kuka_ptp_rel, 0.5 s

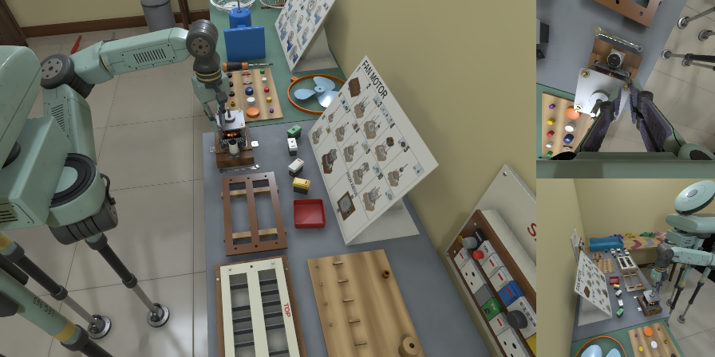R joints -107 106 72 111 69 100 61, 511 318 131, 0 0 -100, -94 -35 0, 14. Torso joints 555. Base. Camera 571 -477 770, 6 66 -75, 99 -14 -4

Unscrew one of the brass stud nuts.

PTP_REL {A1 1.13, A2 -0.31, A3 0.01, A4 -0.44, A5 0.45, A6 0.31, A7 61.86}
